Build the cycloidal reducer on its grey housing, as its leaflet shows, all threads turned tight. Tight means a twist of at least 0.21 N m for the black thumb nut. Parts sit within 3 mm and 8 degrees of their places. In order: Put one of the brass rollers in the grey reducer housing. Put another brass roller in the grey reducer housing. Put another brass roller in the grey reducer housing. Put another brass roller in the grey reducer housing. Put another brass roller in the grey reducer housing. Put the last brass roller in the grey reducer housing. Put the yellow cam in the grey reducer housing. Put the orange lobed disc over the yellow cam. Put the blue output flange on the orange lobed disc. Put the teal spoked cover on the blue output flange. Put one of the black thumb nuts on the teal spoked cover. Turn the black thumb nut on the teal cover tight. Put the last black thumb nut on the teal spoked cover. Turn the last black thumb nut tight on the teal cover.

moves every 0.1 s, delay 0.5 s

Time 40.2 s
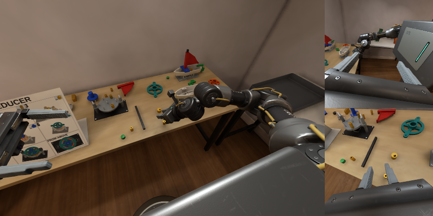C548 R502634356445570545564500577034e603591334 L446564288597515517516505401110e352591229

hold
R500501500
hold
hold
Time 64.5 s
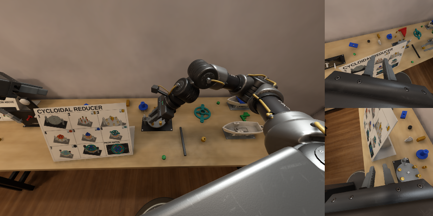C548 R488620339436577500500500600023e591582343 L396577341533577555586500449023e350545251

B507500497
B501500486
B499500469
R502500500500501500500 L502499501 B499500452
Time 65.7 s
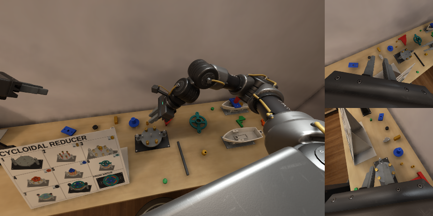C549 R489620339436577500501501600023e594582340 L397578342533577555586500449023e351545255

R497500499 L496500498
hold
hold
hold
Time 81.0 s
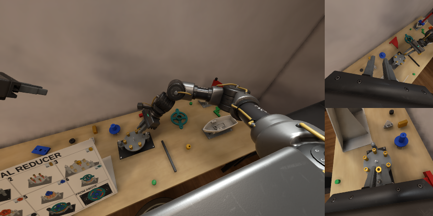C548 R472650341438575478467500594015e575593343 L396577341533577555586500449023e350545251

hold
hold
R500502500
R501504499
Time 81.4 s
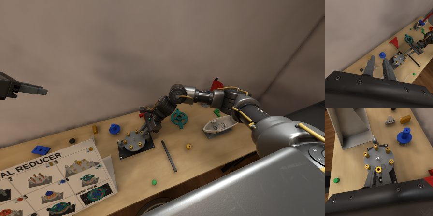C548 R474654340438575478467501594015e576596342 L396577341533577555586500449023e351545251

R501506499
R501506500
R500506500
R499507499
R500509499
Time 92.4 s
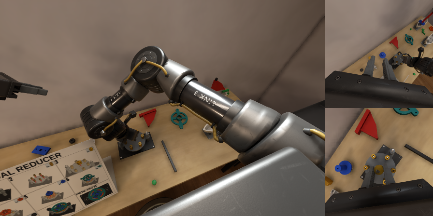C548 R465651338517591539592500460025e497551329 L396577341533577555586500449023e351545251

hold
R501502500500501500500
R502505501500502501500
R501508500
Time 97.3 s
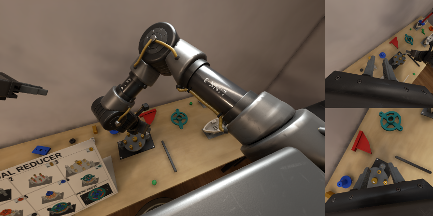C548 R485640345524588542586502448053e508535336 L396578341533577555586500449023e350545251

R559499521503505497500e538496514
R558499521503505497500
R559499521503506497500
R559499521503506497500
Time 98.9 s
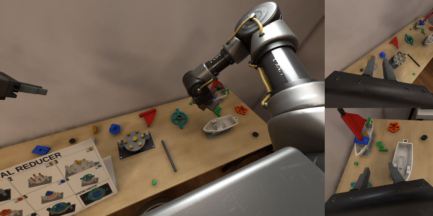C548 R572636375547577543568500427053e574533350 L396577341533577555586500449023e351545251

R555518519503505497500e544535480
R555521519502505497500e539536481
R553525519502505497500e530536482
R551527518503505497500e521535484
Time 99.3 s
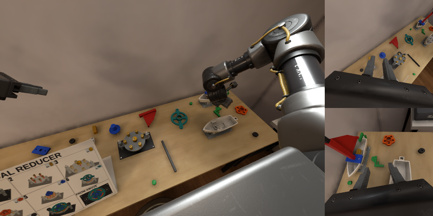C548 R595639382553574542563500422053e595539346 L396578341533577555586500449023e350545251

R547529516503505497500e513531489
R541529515503505498500e504527494
R532525513502503498500e497521499
R523521510502502499500e495516501
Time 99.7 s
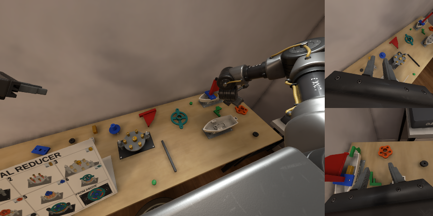C548 R616645389558570540557499418053e611551338 L396577341532577555586500449023e350545251

R511516505e494512502
R502513502
R498509500
R499505500
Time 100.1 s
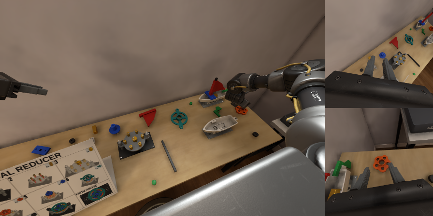C548 R635656395564567537551499414053e617564334 L396577341532577555586500449023e350545251

R499502500500500500500
hold
hold
hold
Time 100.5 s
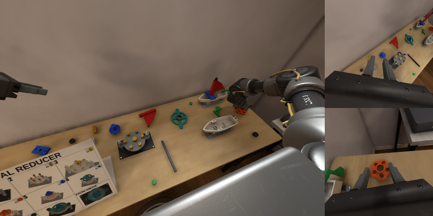C548 R642663397566565537549500413053e615569334 L396577341532577555586500449023e350545251

R502505502
R505510503
R508516504
R509518505
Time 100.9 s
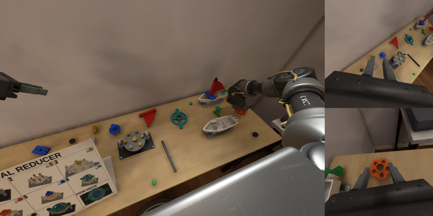C548 R642664397566566537549500413053e614570335 L396578341532577555586500449023e350545251

R509518505
R507515505
R506511503
R504508502e499510497
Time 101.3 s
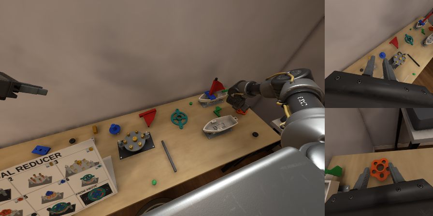C548 R643666398566566537549500413053e613571335 L396577341533577555586500449023e350545251

hold
hold
hold
R500501500
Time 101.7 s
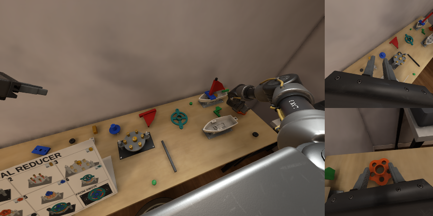C548 R646673400566566537549500413053e610577336 L396578341532577555586500449023e350545251

hold
hold
R500500500500500500460
R500500500500500500460
R501500500500500500460
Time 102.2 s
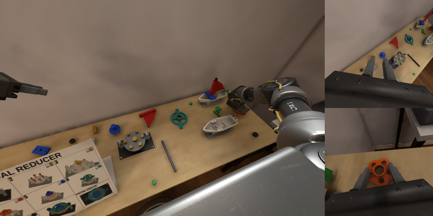C548 R647674400566565537549500413053e610580335 L396578341532577555586500449023e350545251

R501501500500500500460
R500501500500500500465
hold
hold
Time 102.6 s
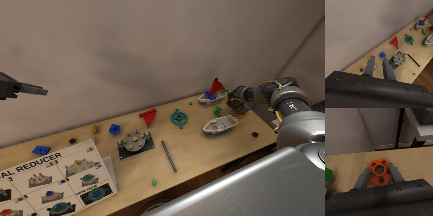C548 R647674400566565537549500413053e610580335 L396578341533577555586500449023e350545251

hold
R500492500
R499482500500499501500
R497468501500494500500
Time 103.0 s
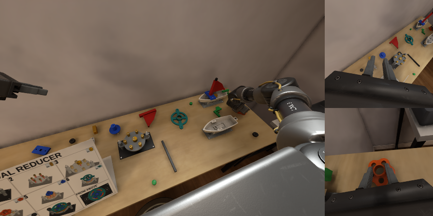C548 R647674401566565537549500413034e610580335 L396578341533577555586500449023e351545251

R492459499500488500500
R483452496500483500500
R473451492500481500500e544466469
R461456489500480500500
R453464487500479500500
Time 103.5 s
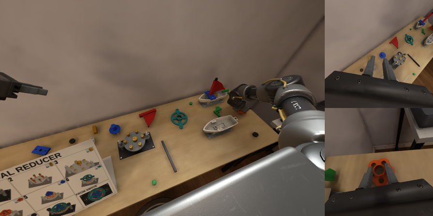C549 R647670400565566538550500413034e611577334 L396578341533577555586500449023e350545251

R446474485500479500500
R442482483500479500500
R440490481500479500500
R439495481500479500500
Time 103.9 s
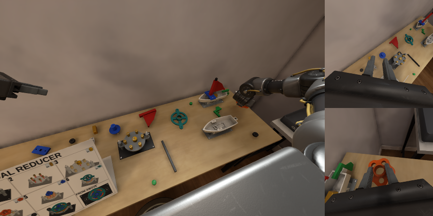C548 R639653399556566551568500426034e626563326 L396578341533577555586500449023e350545251

R438499480500479500500e501501500
R438500480500479501500e498500502
R438500480500479501500e497501504
R438500479500479501500
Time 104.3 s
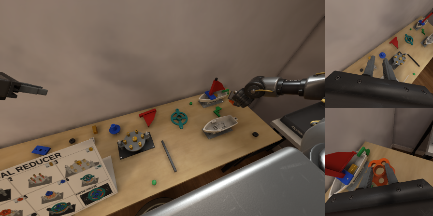C548 R619643393540566564585500447034e634558318 L396577341533577555586500449023e350545251

R437501478500478500500
R438500478500478500500
R438500478500479500500
R437500479500479501500
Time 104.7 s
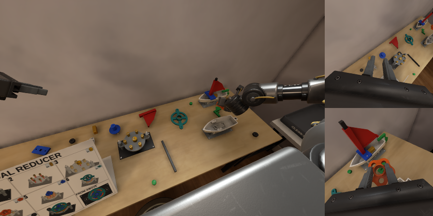C548 R595642386521566572596500472034e635558317 L396578341533577555586500449023e350545251

R437500478500479501500
R438500478500478500500
R438500477500479500500
R438500477500479500500
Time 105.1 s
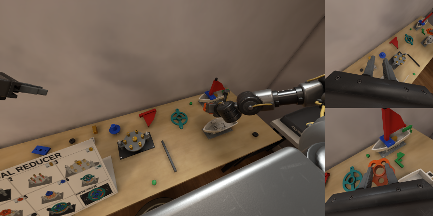C548 R572642378500566575600500500034e632560319 L396578341532577555586500449023e350545251

R438500476500479501500e472511521
R439500476500479501500
R439499476500479501500
R439499476500479500500
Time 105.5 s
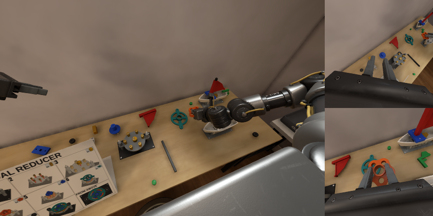C548 R548642370480566573596499527034e627565325 L396578341532577555586500449023e350545251

R440500476500479500500e459502523
R440500476500479500500
R441501475500479500500
R440501474500479500500
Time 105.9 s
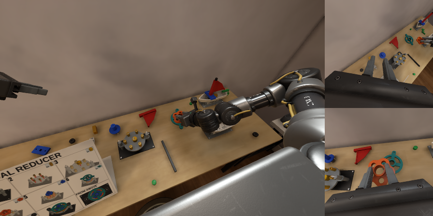C548 R524642361461566564585500552034e616569333 L396578341532577555586500449023e350545251

R442503474500479500500e452500516
R442503475500479500500e449498514
R445506476499480500500e450500510
R449509478499482500500e456503507
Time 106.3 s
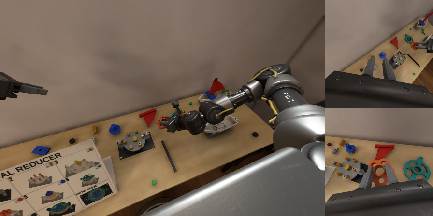C548 R501643353444565551568500574034e601571342 L396578341532577555586500449023e350545251

R460512482500485500500
R472513487500490500500
R486512493500495500500
R494510497
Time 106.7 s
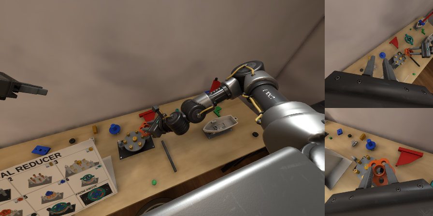C548 R478644344433565534545500589034e582572349 L396577341532577555586500449023e350545251

R500507499
R500505500
hold
R500501500
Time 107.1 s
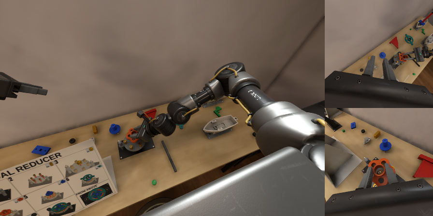C548 R464648337428566521528500596034e568574351 L396578341533577555586500449023e351545251

hold
hold
R501502500
R501505500
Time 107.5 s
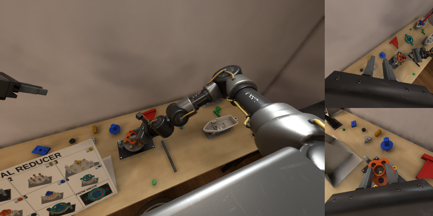C548 R463651337428566521528500596034e566577350 L396577341532577555586500449023e350545251

R501506500
R501506500500500501500
R500504500
R500503500
R500502500
R500503500
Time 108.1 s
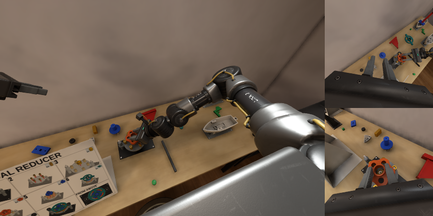C548 R463652337428566521528500596034e566578350 L396577341533577555586500449023e350545251

hold
R500503500
hold
hold
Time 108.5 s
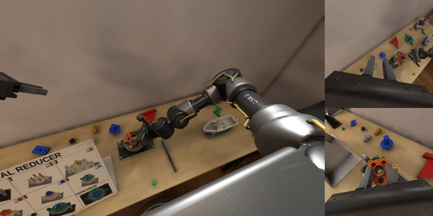C548 R463654337427565521528501596034e567580349 L396577341533577555586500449023e350545251

R500500500
R500497500
R500497500501500500500
R500497500501499501500
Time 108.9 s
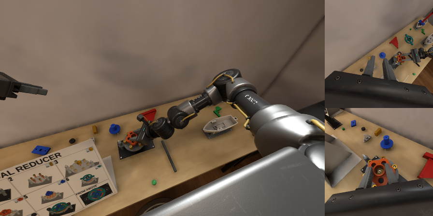C548 R463654337427565521528501596034e567580349 L396577341532577555586500449023e350545251

R501500499
hold
R501502500
R500502501
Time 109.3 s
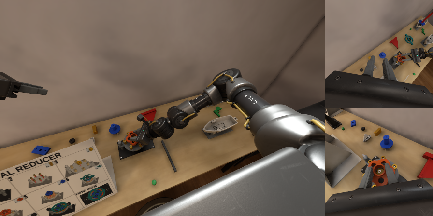C548 R463654337427565521528501596034e567580349 L396577341533577555586500449023e350545251

R500503500
R499502500
R500502499
hold
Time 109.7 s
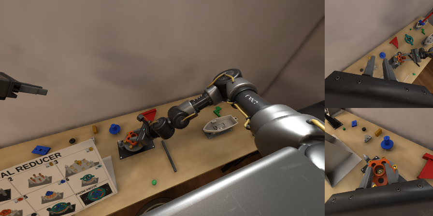C548 R463653337426564521527500596034e568580349 L396577341533577555586500449023e350545251

hold
hold
R501501500501500501500
R502502499501500502500
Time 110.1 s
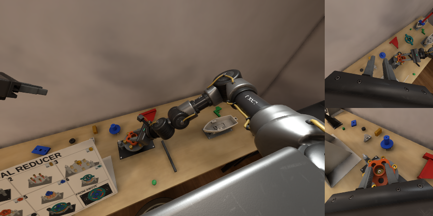C548 R463654337426564521527500596034e568581349 L396577341533577555586500449023e350545251

R502503499
R501502500
R500502500
R499503500
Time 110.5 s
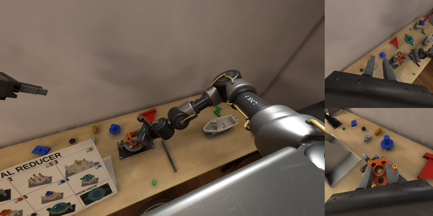C548 R463655337426564521527500596034e568581349 L396577341533577555586500449023e350545251

hold
R499504500
hold
hold
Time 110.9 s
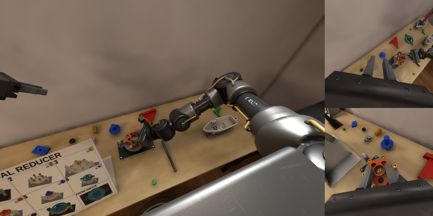C548 R464655337425563521527499596034e569583348 L396577341532577555586500449023e350545251

R499501500
R499497500
R500497500
R501497500
R502500500
R501501500
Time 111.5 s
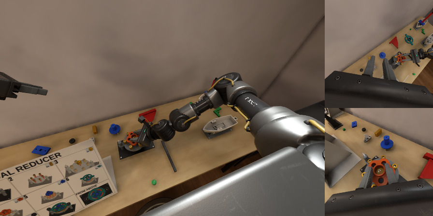C548 R463655337425562522527499596034e569583348 L396577342532577555586500449023e350545252

R500503500
R499503500
R499502500
R499502500
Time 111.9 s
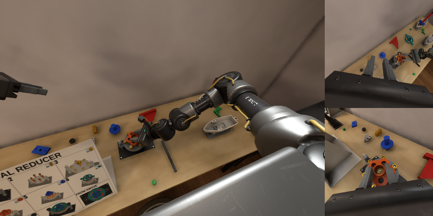C548 R464655337425563521527500596034e569582348 L396577341533577555586500449023e351545251

R499502500
R499502500
hold
hold
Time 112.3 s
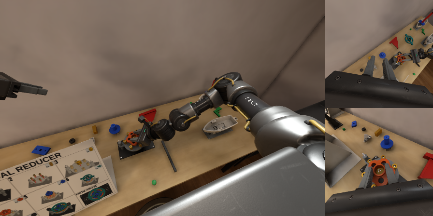C548 R464655337425563521527499596034e569583348 L396577341533577555586500449023e350545251

hold
R500503500
R501506500
R501509499
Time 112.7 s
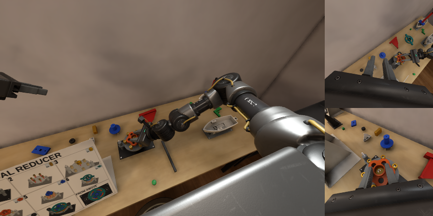C548 R463656337425563521527499596034e569584348 L396577341533577555586500449023e350545251

R501509500
R500507500
R500505500
hold
hold
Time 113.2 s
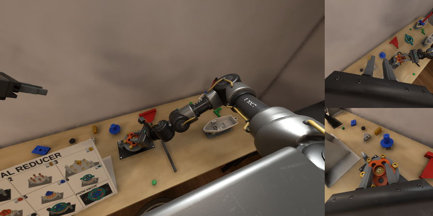C548 R463658337425563521527500596034e569585348 L396577341533577555586500449023e350545251

R501502500500500500510
R501502500500500500508e498497501
Re497497501
hold
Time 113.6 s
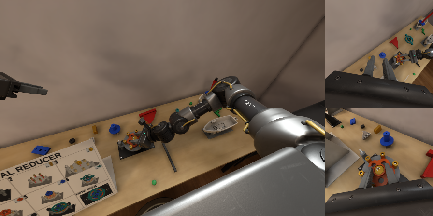C548 R463660337425563521527500596034e568587347 L396577341533577555586500449023e350545251

hold
hold
hold
hold
R500494500500500499504
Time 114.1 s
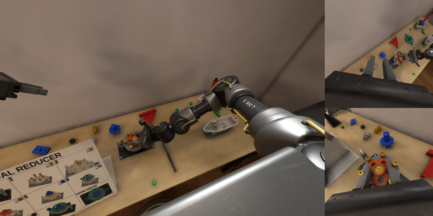C548 R464661337425563521527500596044e568586347 L396578341533577555586500449023e350545251

R499486501
R493476505500502500500
R486473509499504500500
R473478517499507499500
R461486525499509498500
R454494530500510498500
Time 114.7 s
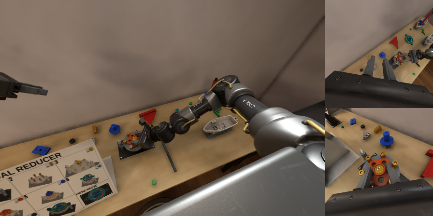C548 R464659337425563521527500596042e568586347 L396578341533577555586500449023e350545251

R453499530500510498500
R456503529500510499500
R462507525499510499500
R473513519499508499500
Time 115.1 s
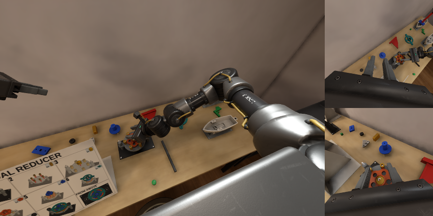C548 R457651342427564525533500594046e563579350 L396577341532577555586500449023e350545251

R482516512500505499500
R492516506
R497513502
R501509500500501500500e497503498
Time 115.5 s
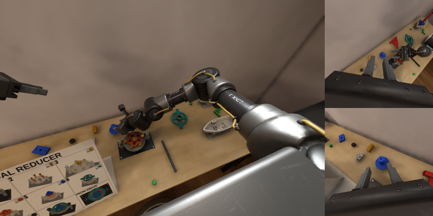C548 R440651354432565534545500589046e546578349 L396578341532577555586500449023e351545251

R501505500
hold
R500501500
hold
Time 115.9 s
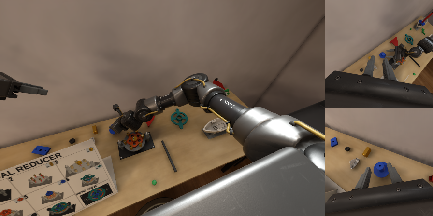C548 R433656358435566538550500586046e536582345 L396578341533577555586500449023e351545251

hold
hold
R498505501
R495510502
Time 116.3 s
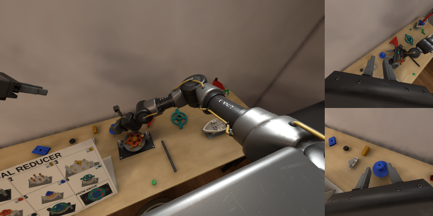C548 R433658358435566538551500586046e535583345 L396578341533577555586500449023e350545251

R492516504
R491518505
R491518505
R492515504
R494511503
